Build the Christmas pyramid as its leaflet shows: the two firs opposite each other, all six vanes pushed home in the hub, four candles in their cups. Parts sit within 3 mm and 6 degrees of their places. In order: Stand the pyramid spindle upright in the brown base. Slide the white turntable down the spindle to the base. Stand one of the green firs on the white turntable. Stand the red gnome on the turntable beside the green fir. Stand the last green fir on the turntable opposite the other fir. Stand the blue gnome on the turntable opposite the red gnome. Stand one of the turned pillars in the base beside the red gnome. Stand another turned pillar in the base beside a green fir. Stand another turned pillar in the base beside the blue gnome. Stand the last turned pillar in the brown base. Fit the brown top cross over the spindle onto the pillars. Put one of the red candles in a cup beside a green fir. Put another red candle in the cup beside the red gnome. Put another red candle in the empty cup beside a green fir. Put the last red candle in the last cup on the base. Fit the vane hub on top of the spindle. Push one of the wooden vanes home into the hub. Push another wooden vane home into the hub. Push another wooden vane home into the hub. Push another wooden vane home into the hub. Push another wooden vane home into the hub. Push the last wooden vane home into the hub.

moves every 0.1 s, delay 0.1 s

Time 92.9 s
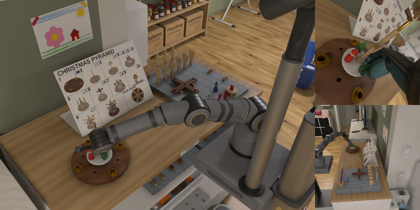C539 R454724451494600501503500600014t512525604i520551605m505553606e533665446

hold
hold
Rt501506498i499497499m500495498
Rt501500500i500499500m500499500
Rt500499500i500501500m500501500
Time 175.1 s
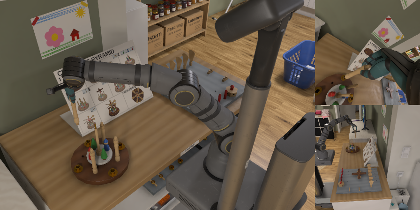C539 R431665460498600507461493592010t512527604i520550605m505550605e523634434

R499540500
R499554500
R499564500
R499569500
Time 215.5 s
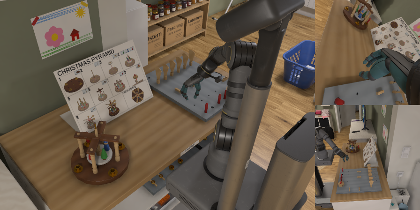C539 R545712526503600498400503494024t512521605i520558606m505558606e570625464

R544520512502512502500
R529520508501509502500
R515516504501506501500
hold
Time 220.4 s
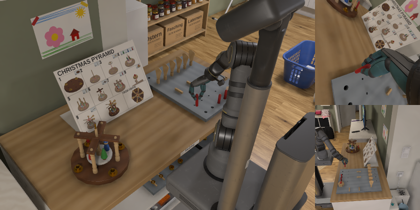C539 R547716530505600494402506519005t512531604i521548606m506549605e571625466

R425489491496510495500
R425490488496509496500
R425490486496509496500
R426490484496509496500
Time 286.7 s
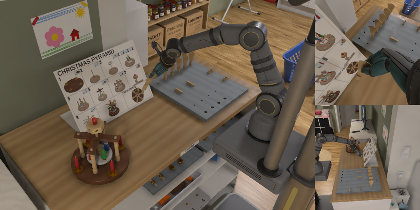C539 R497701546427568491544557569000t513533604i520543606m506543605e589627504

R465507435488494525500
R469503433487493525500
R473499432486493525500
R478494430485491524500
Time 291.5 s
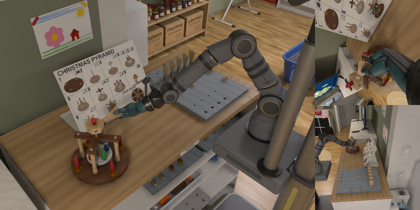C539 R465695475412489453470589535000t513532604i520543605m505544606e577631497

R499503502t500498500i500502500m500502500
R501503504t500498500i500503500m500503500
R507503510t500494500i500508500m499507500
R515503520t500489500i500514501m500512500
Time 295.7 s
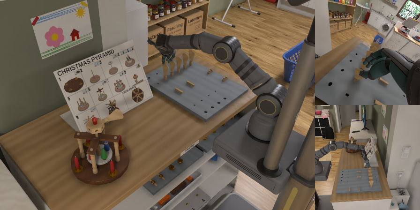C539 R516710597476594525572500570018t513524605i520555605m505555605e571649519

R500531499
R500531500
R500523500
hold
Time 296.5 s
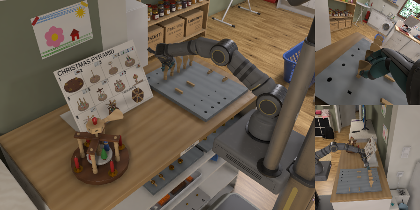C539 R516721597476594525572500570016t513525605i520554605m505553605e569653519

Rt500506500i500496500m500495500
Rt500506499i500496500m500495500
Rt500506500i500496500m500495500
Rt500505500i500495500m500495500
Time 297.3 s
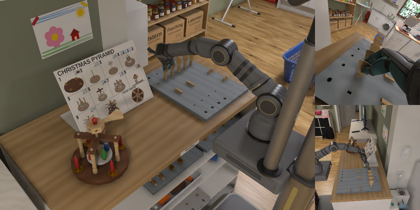C539 R516721597476594525572500570000t513532605i520545606m505546606e569652519

Rt502519493i498496497m499492496
Ri498494497
Rt501515494
R501498500
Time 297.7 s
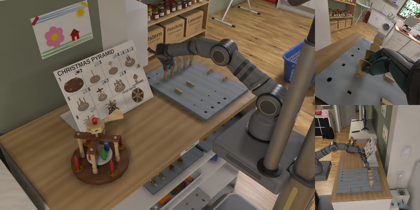C539 R516721597476594525572500570000t513536604i519547605m505546605e569653519

R501493500
R501487500
R501483500
R501482501
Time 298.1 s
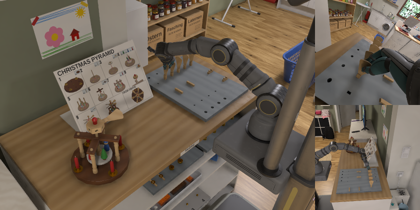C539 R516719596476594525572500570000t513536604i519547605m504546605e569652519

R501486501
hold
R500496500
hold
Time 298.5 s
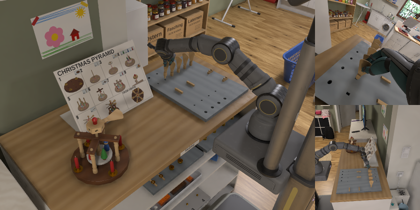C539 R516715597476594525572500570000t513536604i519547605m504545605e570650519

hold
hold
R501490497498498505500e510488502
R500480492495496510500
R498471479492493519500
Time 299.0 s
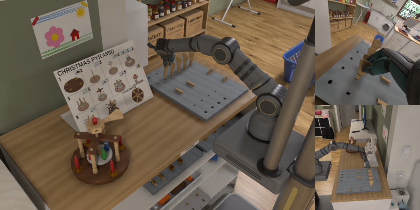C539 R516714596475594524571501570000t513536604i519547605m504545605e570650519

R495468465489490526500
R491471450487489531500
R489475440486489533500
R486480434486490534500
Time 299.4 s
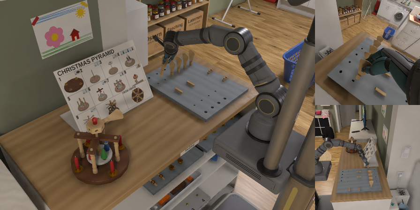C539 R513706587452587512562524575000t513536604i519547605m504545605e581637515

R484484432487491534500
R481487431487493533500
R479489431488494532500
R477490431488496532500
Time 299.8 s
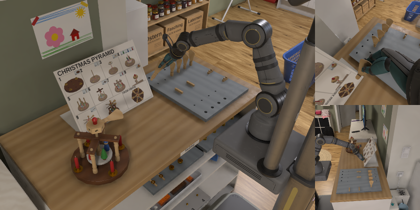C539 R508699566424565495540553575000t513536604i519547605m504545605e594626507

R476490432489498531500
R474489433489500531500
R473489433489501530500
R471489432490503529500
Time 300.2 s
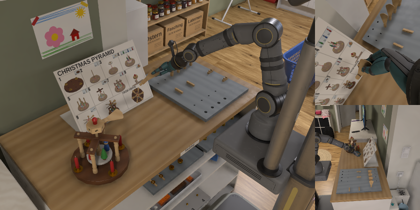C539 R499695545407535487517571568000t513536604i519547605m504545605e600622500

R470488432490504528500
R469488431490506527500
R470488432490508526500
R472489431491510524500
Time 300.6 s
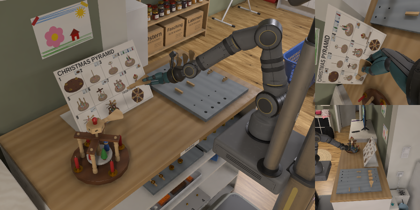C539 R490690523401504488496580560000t513536604i519547605m504545605e598622496

R475490430492512522500e468509489
R479492428493513519500
R483495427493515516500
R490498425494516513500
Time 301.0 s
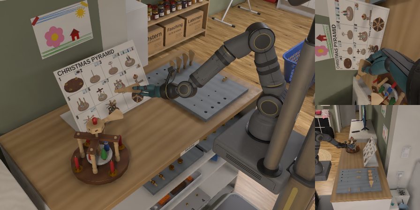C539 R481686502402479500482582554000t513536604i519547605m504545605e589624494

R497502424495517509500
R505507424497517504500
R511511425498518500500
R515515426499519495500
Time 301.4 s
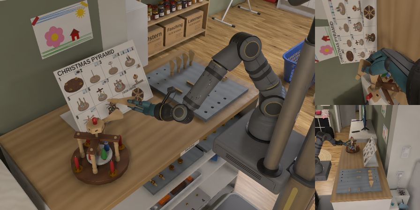C539 R478686479407468518481583553000t513536604i519547605m504545605e577630488

R516517429499521491500
R509517438500522487500t500514494i499492497
R500516451500522485500
R491512470500517487500
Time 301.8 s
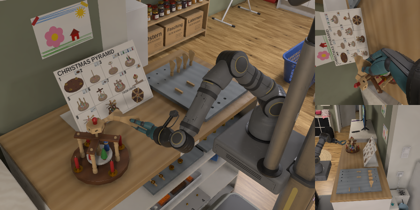C539 R482691457411475537499584554000t513536604i519547605m504545605e565641475

R485507487
R487503498500505496500
hold
hold
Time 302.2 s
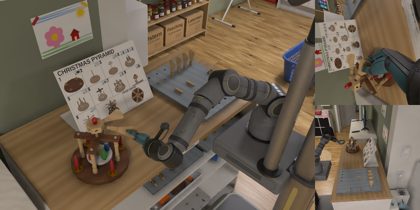C539 R479694450415485551517583553000t512536604i520546605m504545605e560652466

hold
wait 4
R500498502
hold
hold
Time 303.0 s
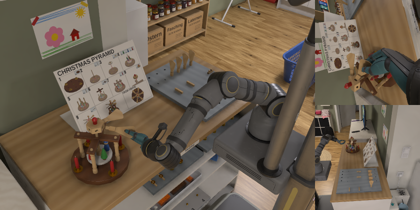C539 R478694450415485551517583553000t512536604i520546605m504545605e559653466

hold
R499499501499500500500
R499499500498501500500
R498499500
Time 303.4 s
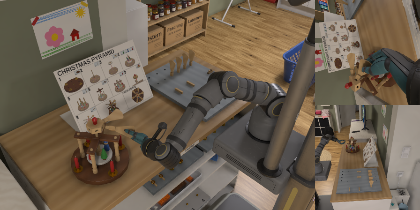C539 R478694450415485551517583553000t512536604i520546605m504545605e559653466

R497499500497502500500
R495499501
R493499502
R491499503
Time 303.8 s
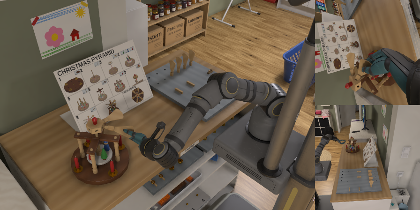C539 R477694450416486553518585550000t512536604i520546605m504545605e559654466

R491499503
hold
R497500502
hold
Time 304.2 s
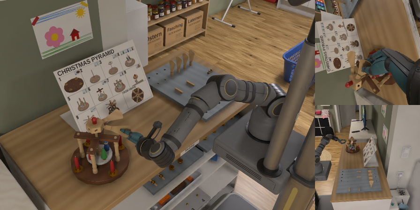C539 R474694451416486553518585550000t512536604i520546605m504545605e558656465

hold
R498500502499500500500
R496500502499500501500
R494500503
R493499504499499501500
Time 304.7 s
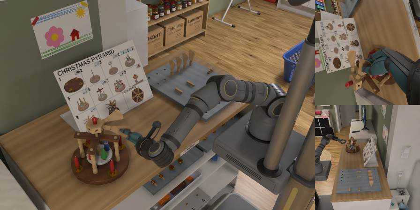C539 R473694451416487553518585550000t512536604i520546605m504545605e558656465

R494499505499497501500
R497499508499494500500
R500499511500489500500
R503499515500486500500
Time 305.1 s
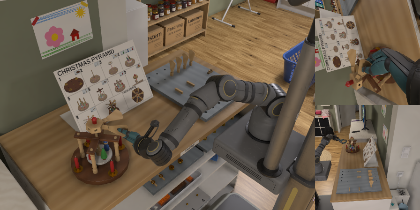C539 R471694452415486551516586549000t512536604i520546605m504545605e558656466

R503499518500483500500
R503499520500481500500
R502499520500479500500
R502499521500478500500
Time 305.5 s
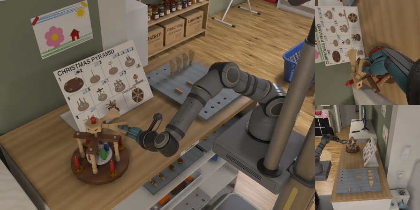C539 R472694456408486537507585551000t512536604i520546605m504545605e561647474

R501500521500478500500
R499500521500479499500
R498500521500479499500
R497500521500479499500
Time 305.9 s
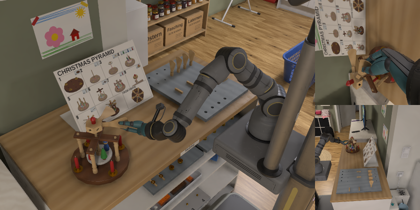C539 R471694461402485514495585552000t512536604i520546605m504545605e567638483

R496499521500478500500
R495500521500478500500
R493500520500478500500
R492500519500479499500
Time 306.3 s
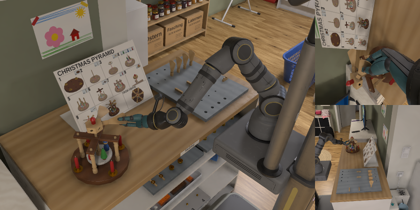C539 R470694467401486492483585550000t512536604i520546605m504545605e573633490

R492499518500479499500
R492500517500480499500
R493500515500482500500
R493500514500485500500
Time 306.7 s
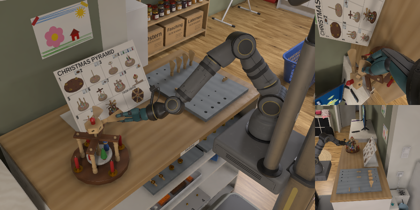C539 R467694471406486470473585545000t512536604i520546605m504545605e576632497

R494499511500488500500
R495499509500491500500
R497499506500494500500
Rt502514495
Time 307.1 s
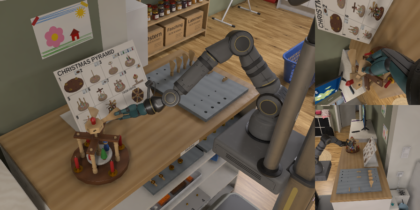C539 R465694474411487457468586540000t512536604i520546605m504545605e577634504

hold
hold
hold
Rt501511496i499494498m500494497
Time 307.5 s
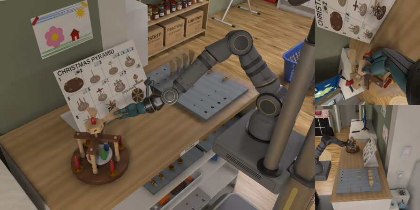C539 R465694475412487454467586539000t512536605i520546605m504545605e577635506

R500500501t500504499i500498499m500498499
R500501502t500499500i500501500m500501500
R499502502t500499500m500501500
R499503503t500498500i500502500m500502500
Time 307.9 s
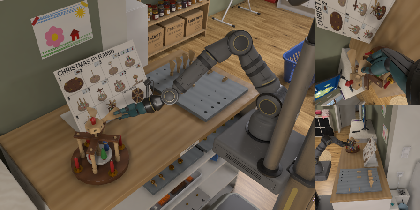C539 R465694475412487454467586539000t512534605i520547605m504547606e576635506

R500503504t500498500i500502500m500502500
R507503510t500493500i500506500m500506500
R516502519t500488499i500511500m500511500
R527502532501501498500t500488499i500511500
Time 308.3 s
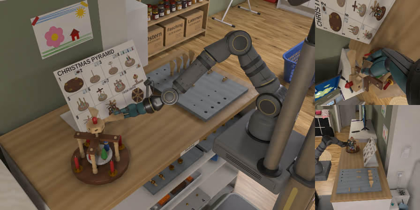C539 R465695476412487454467586539008t512530605i520551605m504550605e576636508

R534502543503501495500i500506500m501507500
R536502553506502489500
R536501561509503484500
R533500567511504480500
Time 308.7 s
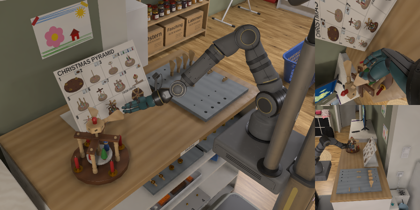C539 R475696489411494455473586543026t512520604i520559605m505559605e585632512

R530500571512505478500t500503501i500498501m500497500
R527500573512506478500t500504501i500496501m500496500
R526499574512506477500t501502500i500499500m500498500
R525499573513506477500t501508499i500496499m500495499
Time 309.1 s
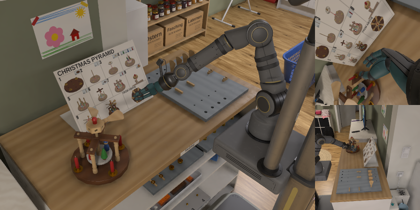C539 R484698511410519461494584554022t512522605i520557606m505556605e594626507

R524499573513506477500t500501500i500498500m500499500e498498491
R524501573513507477500i500498500m500499500e494502499
R524502574513507478500
R525504573514508478500t500499500
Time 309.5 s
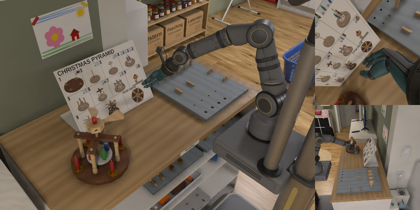C539 R492699533416545470517574565017t513525605i520555606m505554605e594625504

R526506572514508478500
R528506571514508478500
R529506571513508478500
R530505570513508479500
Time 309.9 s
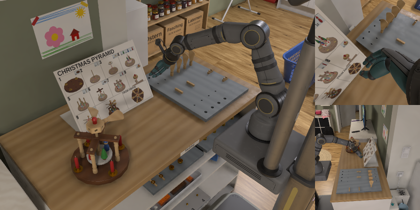C539 R500701555427567485538558572018t513524605i520554605m505555605e591627507

R531504569513508479500
R532502568513508480500
R532500567513508480500
R533499567513508480500
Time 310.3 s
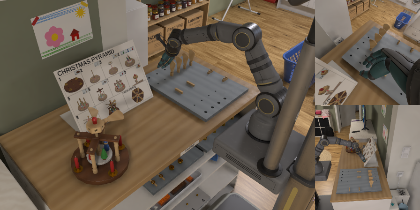C539 R510703577443582500555538574018t513524605i520554605m505555605e585632511

R533501566512508480500
R531506561512508480500
R527511553511508481500e482532521
R519516538510506484500
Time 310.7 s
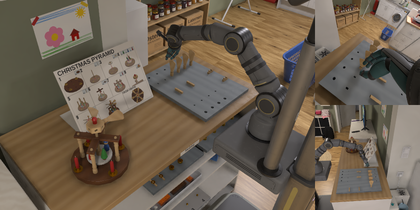C539 R521704598463592515567516573018t513524605i520554605m505555605e580639517

R512519524508505488500
R506515512
hold
R501504502
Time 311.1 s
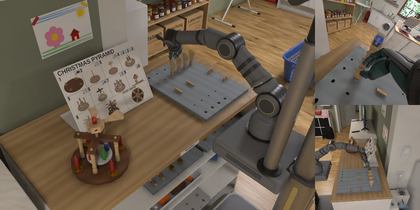C539 R525709606476594523572501570018t513524605i520554605m505555605e575647522

hold
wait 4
R501500500
R501500499
hold
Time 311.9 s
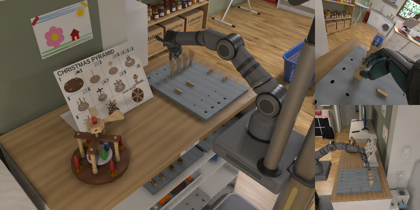C539 R525710606476594524572501570018t513524605i520554605m505555605e575648522

hold
hold
R500512500500500499500
R500523501
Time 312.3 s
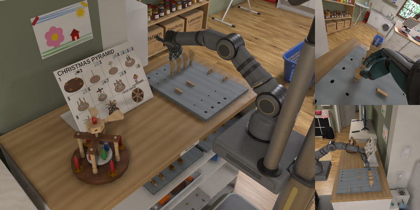C539 R525710606476594524572501570018t513524605i520554605m505555605e575647522

R500531501
R500531501
R501522500
R501513500
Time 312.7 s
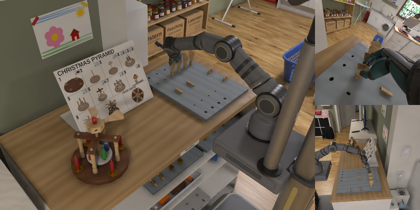C539 R525719606477594524572500570018t513524605i520554605m505555605e573650523

hold
Rt500503500i500497500m500497500
Rt500505500i500495500m500495500
Rt500505500i500495500m500495500
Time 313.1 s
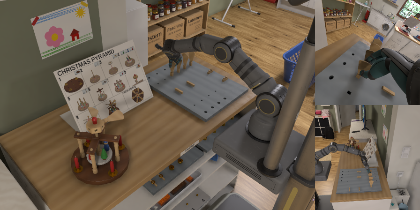C539 R525721606477594524572500570015t513525605i520553606m505553605e572651523

Rt500505500i500494500m500495500
Rt500505500i500494500m500495500
Rt500505500i500494500m500495500
Rt500505500i500494500m500495500
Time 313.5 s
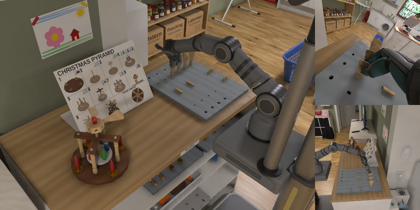C539 R525721606477594524572500570003t513531605i520546606m505547605e572651523

Rt500505500m500495500
Rt500505498i499496498m500498498
Rt501511495i498495497m499496496
Rt502517493i498494497m499494496
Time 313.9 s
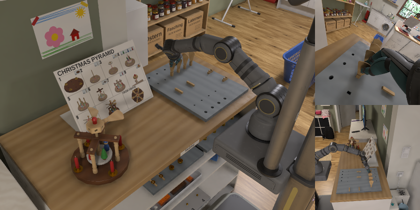C539 R525721606477594524572500570000t513532605i520542606m506544605e572651523

Ri499495497m499495497
R500499500t502518493i499494497m500494498
R500493500t502517493
R500487500
R500482500
R501480500
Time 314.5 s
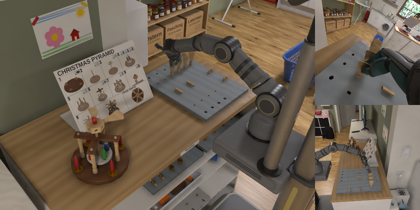C539 R525720606477594524572500570000t513532605i520542605m506543605e572651523

R501484500
hold
hold
hold
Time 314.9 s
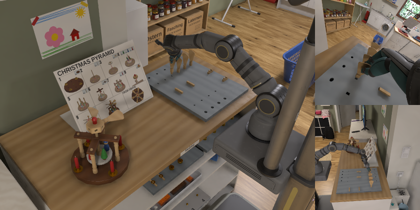C539 R525715606477594524572500570000t512532605i520541605m506543605e573649522

R501500501
hold
R501499500500499501500
R500490497498497504500
R499481491496495508500
